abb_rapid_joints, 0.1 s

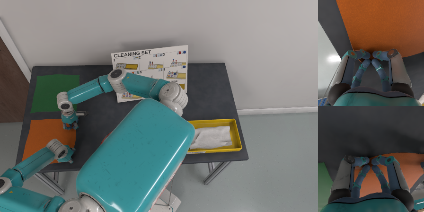R joints 64 15 -76 58 80 -71 -32, 477 -38 812, -11 14 -98, 10 99 13, 13, tips 0 -15 120, 11 0 118, 0 12 119, -12 0 119. L joints 70 35 -100 103 -119 54 79, 378 97 812, 9 -15 -98, 97 -23 13, 12, tips 0 15 119, 12 0 118, 0 -11 119, -11 0 118. Torso joints 521. Base. Camera -169 248 2167, 22 -44 -87, -82 -57 8
T_ROB_R: MoveAbsJ [64.4,14.9,-75.7,57.5,79.8,-70.8,-32.0], vmax, fine, tool0;
T_ROB_R: g_MoveTo 13.4;
T_ROB_R: Set_thumb [0.0,-14.8,119.7];
T_ROB_R: Set_index [11.1,0.0,118.2];
T_ROB_R: Set_middle [0.0,12.0,118.7];
T_ROB_R: Set_ring [-11.8,0.0,118.5];
T_ROB_L: MoveAbsJ [70.2,35.3,-99.8,103.2,-119.0,53.8,78.6], vmax, fine, tool0;
T_ROB_L: g_MoveTo 12.3;
T_ROB_L: Set_thumb [0.0,14.7,119.5];
T_ROB_L: Set_index [11.6,0.0,118.3];
T_ROB_L: Set_middle [0.0,-11.0,118.6];
T_ROB_L: Set_ring [-11.5,0.0,118.2];
Set_torso [521.2];
Set_base [0.0,0.0,0.0];

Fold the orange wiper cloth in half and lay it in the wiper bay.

T_ROB_R: MoveAbsJ [64.5,14.6,-75.5,56.3,80.0,-70.8,-32.8], vmax, fine, tool0;
T_ROB_R: g_MoveTo 0.1;
T_ROB_R: Set_thumb [0.0,-8.1,116.7];
T_ROB_R: Set_index [0.6,0.0,113.3];
T_ROB_R: Set_middle [0.0,0.6,113.3];
T_ROB_R: Set_ring [-0.8,0.0,113.5];
T_ROB_L: MoveAbsJ [70.1,35.8,-99.9,103.4,-119.0,53.7,78.4], vmax, fine, tool0;
T_ROB_L: g_MoveTo 21.4;
T_ROB_L: Set_thumb [0.0,17.4,122.0];
T_ROB_L: Set_index [15.9,0.0,121.1];
T_ROB_L: Set_middle [0.0,-15.5,121.3];
T_ROB_L: Set_ring [-16.2,0.0,121.2];
